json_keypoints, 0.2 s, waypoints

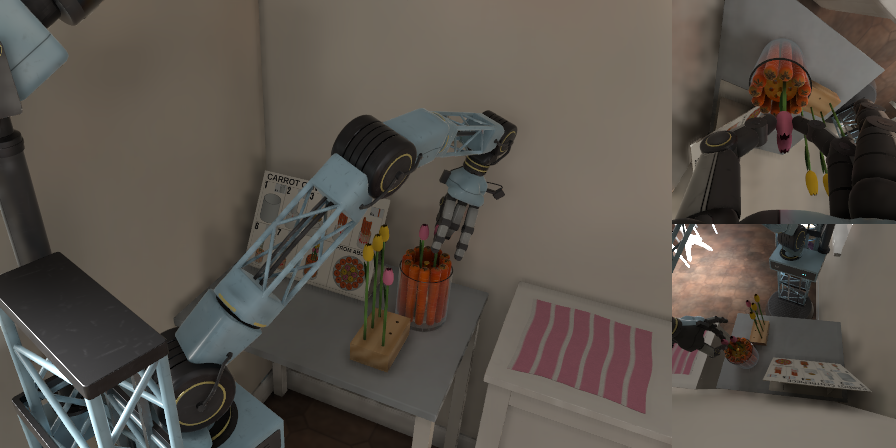R 821 -20 1033, -22 24 -95, -74 -67 0, 19, tips 0 -22 176, 30 99 175, 0 20 178, -30 95 176. Base. Camera -316 -678 1806, 64 57 -51, 68 -74 2
{"arm": {"points": [846.8, -49.2, 1146.1, 835.4, -7.5, 1032.5, 806.6, -33.4, 1032.5], "thumb": [0.0, -21.7, 175.6], "index": [30.3, 99.2, 175.0], "middle": [0.0, 20.4, 178.2], "ring": [-30.3, 95.4, 176.1]}, "base": [0.0, 0.0, 0.000]}

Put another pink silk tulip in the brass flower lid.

{"arm": {"points": [846.9, -49.0, 1144.9, 835.8, -6.9, 1031.4, 806.1, -33.6, 1031.4], "thumb": [0.0, -22.2, 175.5], "index": [30.3, 99.1, 175.1], "middle": [0.0, 20.8, 178.1], "ring": [-30.3, 95.3, 175.4]}}
